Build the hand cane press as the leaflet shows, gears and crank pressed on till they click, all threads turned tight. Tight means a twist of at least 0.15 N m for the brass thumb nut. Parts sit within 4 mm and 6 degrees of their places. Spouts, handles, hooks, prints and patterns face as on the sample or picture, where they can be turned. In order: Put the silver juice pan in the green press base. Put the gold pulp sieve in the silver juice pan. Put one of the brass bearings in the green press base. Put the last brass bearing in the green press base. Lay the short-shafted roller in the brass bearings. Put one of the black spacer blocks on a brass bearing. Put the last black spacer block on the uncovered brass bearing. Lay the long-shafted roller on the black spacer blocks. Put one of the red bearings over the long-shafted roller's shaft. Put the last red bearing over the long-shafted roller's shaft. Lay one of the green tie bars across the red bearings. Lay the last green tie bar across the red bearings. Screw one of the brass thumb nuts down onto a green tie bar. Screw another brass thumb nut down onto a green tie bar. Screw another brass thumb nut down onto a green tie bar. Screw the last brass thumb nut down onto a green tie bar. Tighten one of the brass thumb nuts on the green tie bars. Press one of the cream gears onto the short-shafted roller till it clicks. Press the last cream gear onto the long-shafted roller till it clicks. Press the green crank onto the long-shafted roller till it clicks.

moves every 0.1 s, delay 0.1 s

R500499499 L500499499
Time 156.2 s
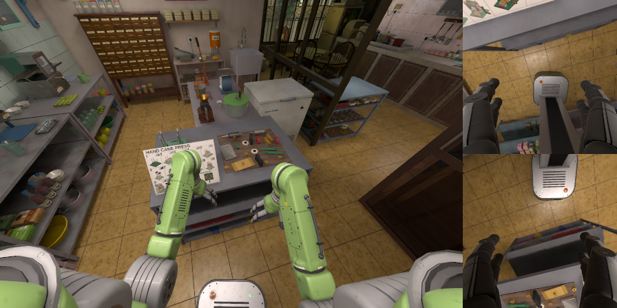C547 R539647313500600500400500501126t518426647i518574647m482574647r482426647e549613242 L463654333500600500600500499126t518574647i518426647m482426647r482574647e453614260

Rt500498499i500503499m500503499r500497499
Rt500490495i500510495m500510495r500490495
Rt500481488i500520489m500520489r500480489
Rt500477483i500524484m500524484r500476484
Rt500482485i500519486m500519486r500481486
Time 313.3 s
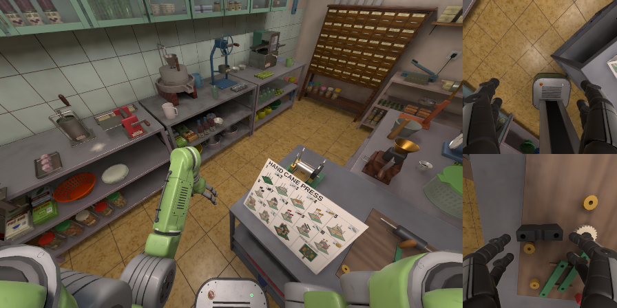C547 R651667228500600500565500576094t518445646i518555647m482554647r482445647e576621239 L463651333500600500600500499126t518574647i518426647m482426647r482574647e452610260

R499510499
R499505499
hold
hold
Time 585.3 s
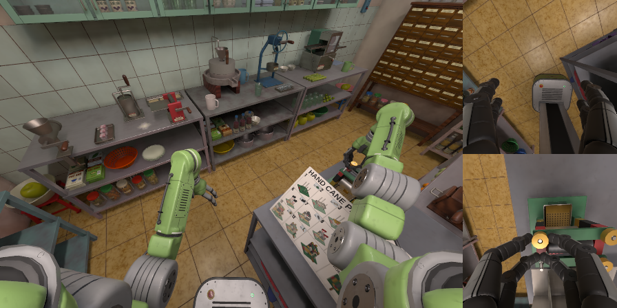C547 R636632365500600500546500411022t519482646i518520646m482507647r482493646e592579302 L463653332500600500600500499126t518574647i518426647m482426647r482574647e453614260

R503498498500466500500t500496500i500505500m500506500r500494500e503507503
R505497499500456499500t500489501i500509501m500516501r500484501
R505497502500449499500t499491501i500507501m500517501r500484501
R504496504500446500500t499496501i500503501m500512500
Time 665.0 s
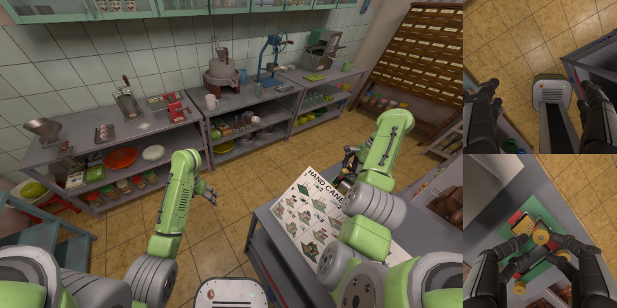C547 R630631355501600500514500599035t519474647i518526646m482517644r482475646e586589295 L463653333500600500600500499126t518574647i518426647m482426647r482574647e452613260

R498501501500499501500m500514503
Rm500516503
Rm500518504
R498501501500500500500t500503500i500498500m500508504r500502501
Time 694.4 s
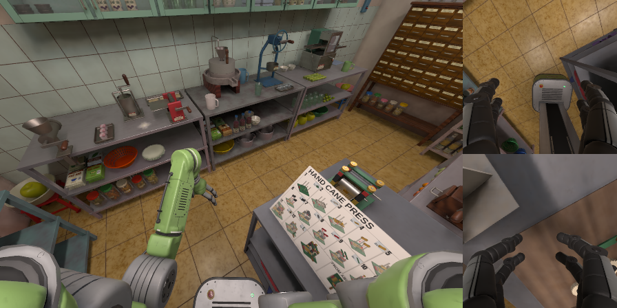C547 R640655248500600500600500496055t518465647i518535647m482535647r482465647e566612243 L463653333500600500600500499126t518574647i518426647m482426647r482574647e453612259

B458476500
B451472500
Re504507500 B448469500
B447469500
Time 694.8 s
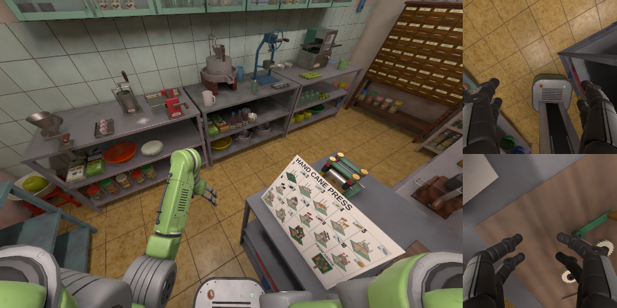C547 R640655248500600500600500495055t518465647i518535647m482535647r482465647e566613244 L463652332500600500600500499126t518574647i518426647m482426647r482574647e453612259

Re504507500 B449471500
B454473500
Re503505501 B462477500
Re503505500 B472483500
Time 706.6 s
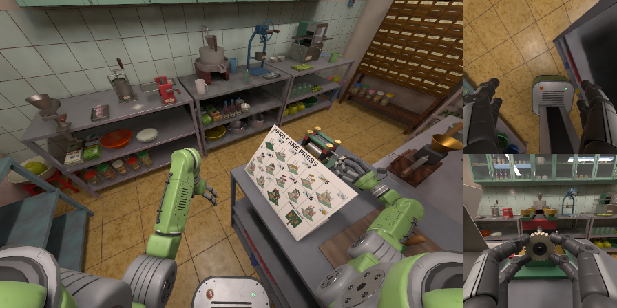C547 R627634369453500588588499547029t518478646i518523646m482521646r482478646e594615272 L463652333500600500600500499126t518574647i518426647m482426647r482574647e452612260

R493518509i503470487m503473488r503528488
R492511511i503470487m503473488r503528488
R493505511i503470487m503473488r503528488
R494501509i503470487m503473488r503528488
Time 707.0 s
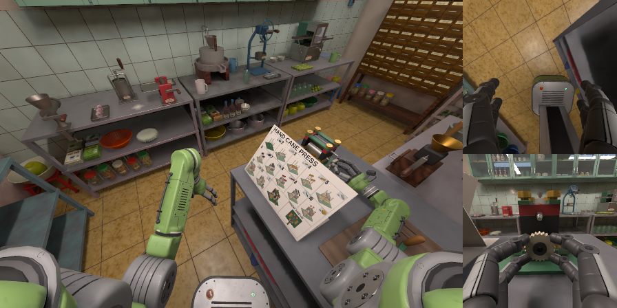C547 R625641373453500588588500547029t518478646i518523646m482521646r482478646e595616275 L463652332500600500600500499126t518574647i518426647m482426647r482574647e452612260

R495499506i503470487m503473488r503528488
R496499505i503470487m503473488r503528488
R496498505i503470487m503473488r503528488
R496498505i503470487m503473488r504528488
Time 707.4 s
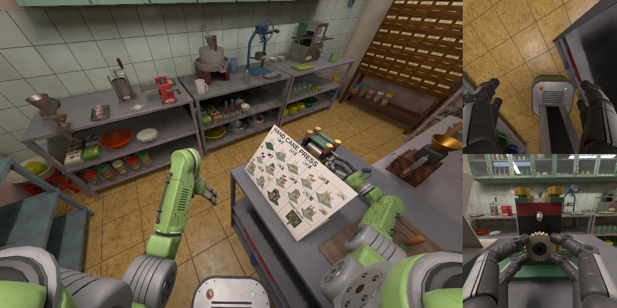C547 R623642377453500588588500547029t518478646i518523646m482521646r482478646e594616277 L463652332500600500600500499126t518574647i518426647m482426647r482574647e452612260

R496498504i503470487m504473488r504528488
R497499503i503470487m504473488r504528488
R497499502i503470487m504473488r504528488
Ri503470487m504473488r504528488
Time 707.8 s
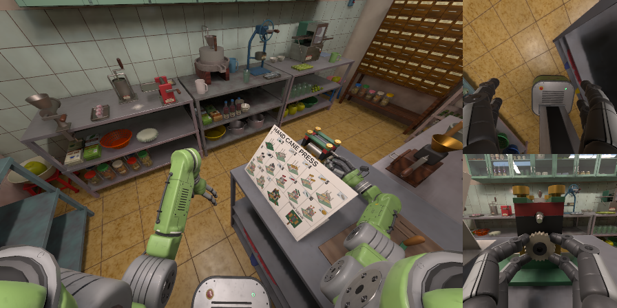C547 R622642379453500588588500547029t518478646i518523646m482521646r482478646e594616278 L463652332500600500600500499126t518574647i518426647m482426647r482574647e452612259

Ri504470487m504473488r504528488
R499498499i504470487m504472488r504528488
Ri504470487m504473488r504528488
Rt499521491i503469486m504471487r504529487
R498499501t499522491i503468485m503470486r503530486
R497499503i503467485m503470486r503530486
R496498504i503467485m504470486r504531486
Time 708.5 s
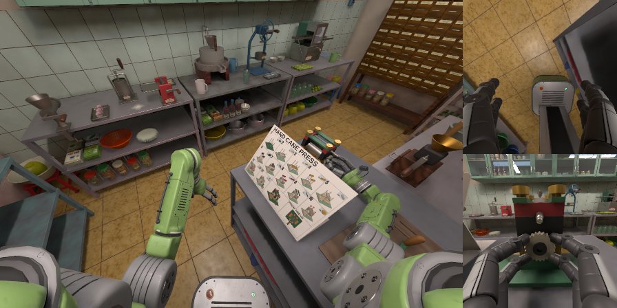C547 R622642379453500588588500547029t518478645i518523646m482521646r482478646e594616279 L463652332500600500600500499126t518574647i518426647m482426647r482574647e452612259

R496498505t499524490i503465483m503468484r503533484
R495498507t499527488i503461480m503463481r503537481
R494499508t499530485i503458476m503460477r503541477
R493499510t499531484i503456474m503458476r503542475
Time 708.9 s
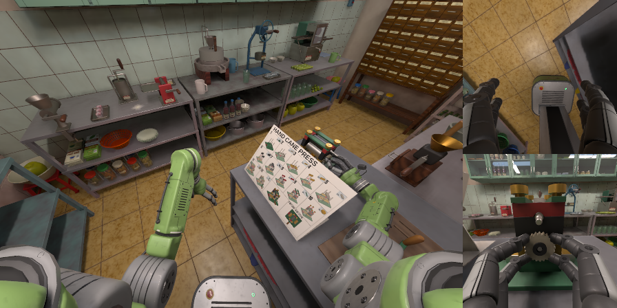C547 R621642381453500588588500547029t518478645i518522645m482521645r482478645e593616280 L463652333500600500600500499126t518574647i518426647m482426647r482574647e452612260

R492498511i503456474m503459476r503542475
Rt500531484m500458475
L498501502
hold
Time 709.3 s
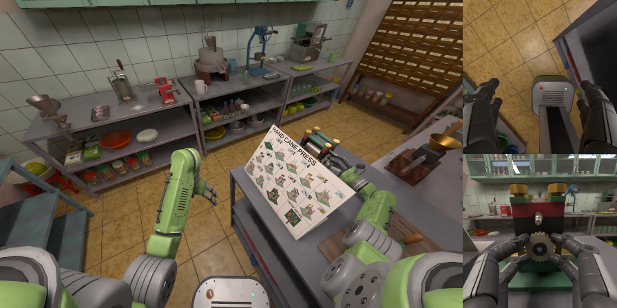C546 R620642382453500589589500547028t519479645i518522645m482520645r482479645e593616281 L463652333500600500600500499126t518574647i518426647m482426647r482574647e452612261

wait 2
R492498510
hold
R492498510500499499500
R493498509
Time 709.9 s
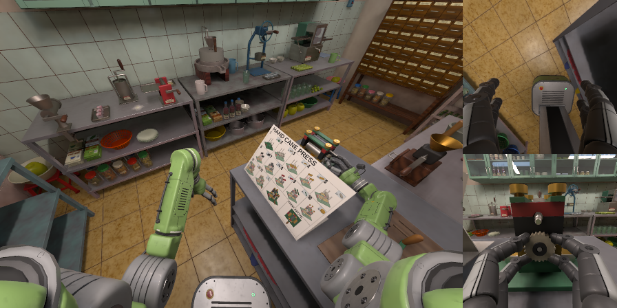C546 R620642382454499589589500546028t520479645i518522645m482520644r482480644e593616281 L463652333500600500600500499126t518574647i518426647m482426647r482574647e451612261

R494498506
R496498503
R497498500
R498498498
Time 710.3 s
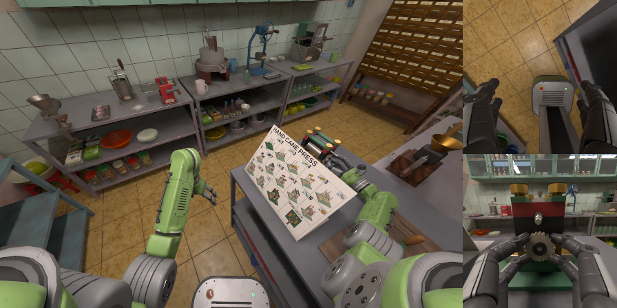C547 R621642381453500588588499547028t520479645i518522645m482520644r482480645e593616280 L463652333500600500600500499126t518574647i518426647m482426647r482574647e452612260

R499498496
hold
Rt498528486i500458477m500461478r500539478
Rt498522491i500465484m500469485r500532485
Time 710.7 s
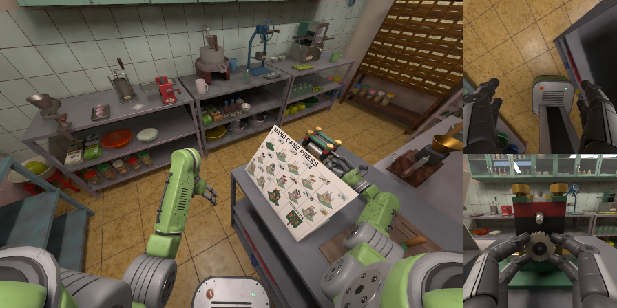C547 R622642379453500588588499547028t520479645i518523645m482520644r482480645e594616279 L463652333500600500600500499126t518574647i518426647m482426647r482574647e452612259

Rt498526488i500461480m500465481r500536481
Rt498521491i500467485m500470486r500530486
Rt499525489i500463481m500466483r500534483
Rt499529486i500457476m500460477r500540477
R500498497t499531485i500456474m500458475r500542475
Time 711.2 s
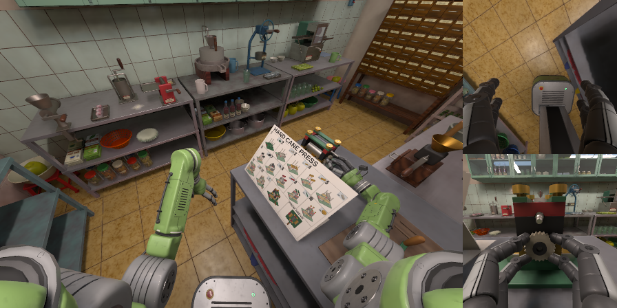C547 R621642379453500588588499547029t520478645i518523646m482520645r482479645e594616279 L463652333500600500600500499126t518574647i518426647m482426647r482574647e452612259

R501498496
R501498496t498530485
Rt498527487i500459478m500463479r500538479
Rt498530485i500456474m500459476r500542476
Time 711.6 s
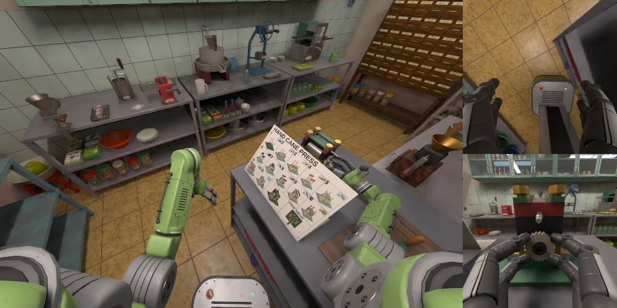C547 R622642378453500588588499547028t520479645i518523645m482520645r482479645e594616278 L463652332500600500600500499126t518574647i518426647m482426647r482574647e452612259

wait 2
Rt499518493i500473489m500475489r500525489
Rt500502500i500497500m500497500r500503500
Rt500499500i500501500m500501500r500499500
Rt500499500i500501500m500501500
Rt500499499i500501499m500501499r500500499
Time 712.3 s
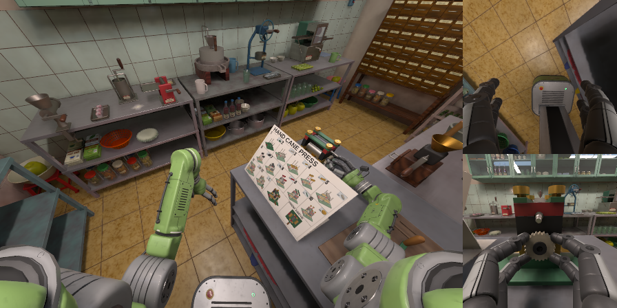C547 R622642378453500588588499547033t520476646i518525646m482523646r482477646e594616278 L463652333500600500600500499126t518574647i518426647m482426647r482574647e452612260

Rt500498500i500501500r500499500
Rt499492500i500507500m500509500r500492500
Rt499491501i500509500m500511501r500490501
Rt499494501i500507500r500491501
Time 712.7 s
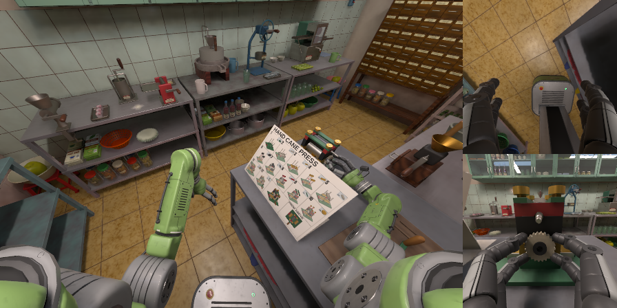C547 R622642378453500588588499547042t520471646i518529646m482527645r482472645e594616278 L463652333500600500600500499126t518574647i518426647m482426647r482574647e452612260

Rt499498501i500503501m500504501r500496501
hold
R500499497i500499500
R501499495500500501500
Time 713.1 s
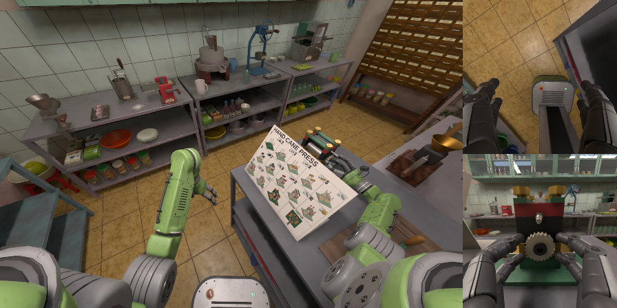C547 R622642378453500588588499547051t519467647i518534647m482534646r482466647e594616278 L463652333500600500600500499126t518574647i518426647m482426647r482574647e452612260

R501499494
R501498494
R501498494
R501498496
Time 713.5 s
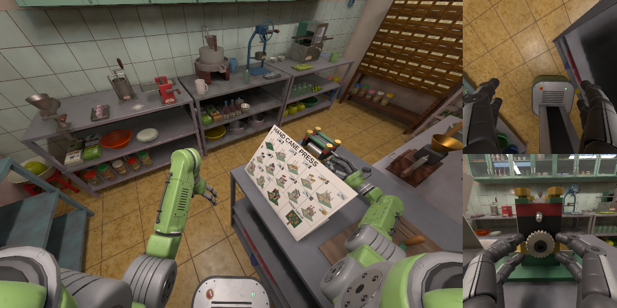C547 R623642377453500588588500547050t519467647i518533646m482534646r482466647e594616277 L463652333500600500600500499126t518574647i518426647m482426647r482574647e452612260

R500499498
R499499499499500500500
hold
R499498499500500500500
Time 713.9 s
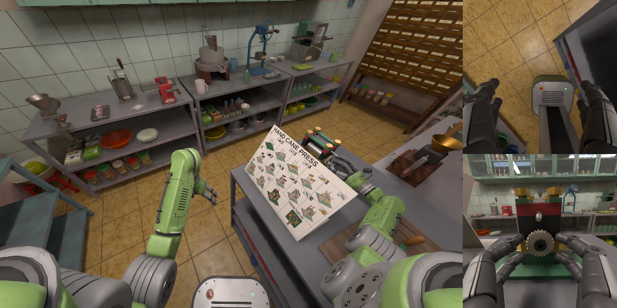C547 R624642376453500588588500547050t519467647i518533646m482534646r482466647e594616277 L463652333500600500600500499126t518574647i518426647m482426647r482574647e452612260

hold
Rt500502500i500498500m500498500r500502500
Rt500505500i500495500m500495500r500505500
Rt500505500r500505500
Rt500505500i500495500m500495500r500505500
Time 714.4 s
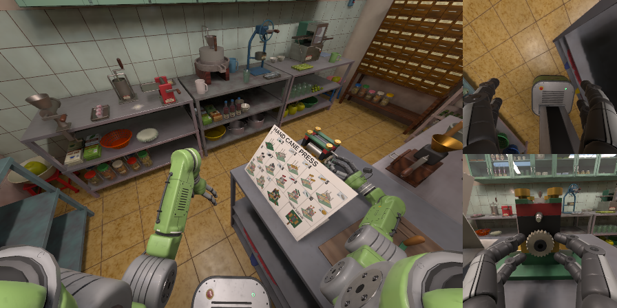C547 R624642376453500588588500547044t519471647i518530646m482531647r482469647e594616277 L463652333500600500600500499126t518574647i518426647m482426647r482574647e452612260

Rt500505500i500495500m500495500r500505500
Rt500505500i500495500m500495500r500505500
Rt500505500i500495500m500495500r500505500
Rt500505500i500495500m500495500r500505500
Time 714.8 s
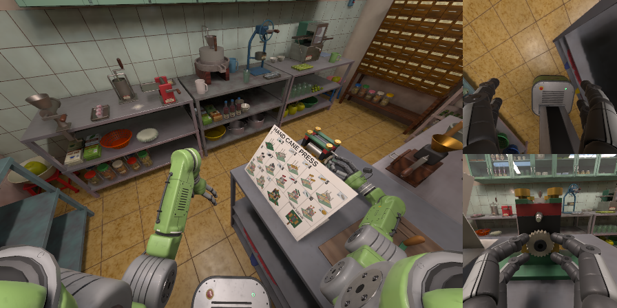C547 R624642376453500588588500547032t519477647i518524646m482525647r482475647e594616277 L463652333500600500600500499126t518574647i518426647m482426647r482574647e452612260

Rt500505500i500495500m500495500r500505500
Rt500505500i500495500m500495500r500505500
Rt500505500i500496500m500495500r500505500
Rt500505500i500495500m500495500r500505500
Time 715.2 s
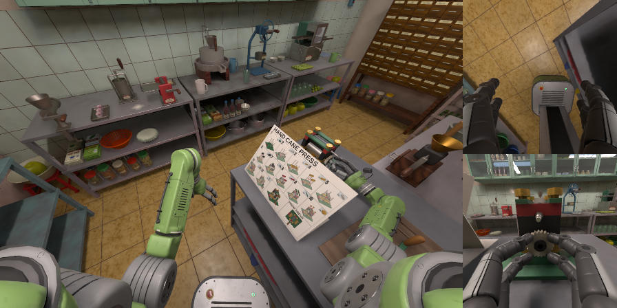C547 R624642376453500588588500547019t519483647i518518646m482519647r482481647e594616277 L463652333500600500600500499126t518574647i518426647m482426647r482574647e452612260

Rt500505500i500495500m500495500r500505500
Rt500505500i500495500m500495500r500505500
Rt500505500i500495500m500495500r500505500
Rt500505500i500495500m500495500r500505500
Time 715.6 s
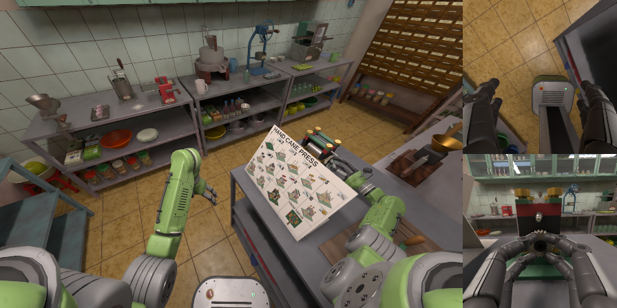C547 R624642376453500588588500547007t519490647i518513646m482513647r482487647e594616277 L463652333500600500600500499126t518574647i518426647m482426647r482574647e452612260

Rt500505500i500495500m500495500r500505500
Ri500495500m500495500r500505500
Ri500495500m500495500r500505500
R498499500t500504498i500495498m500495498r500505498
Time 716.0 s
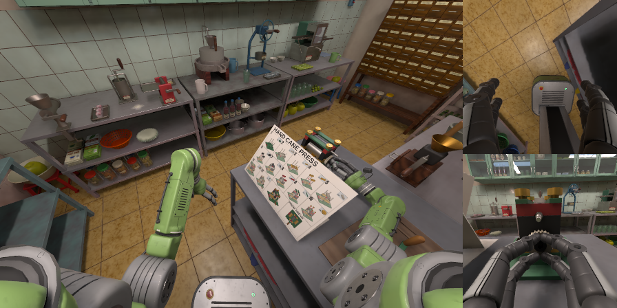C547 R624642376453500588588500547000t519494647i518508647m482508647r482492647e594616277 L463652333500600500600500499126t518574647i518426647m482426647r482574647e452612260

R497499502t500509496i500488495m500489495r500511495
R497499503t500505498i500494497m500495497r500505497
R497499504m500496498
R495499506t500514493i500480489m500481490r500519490
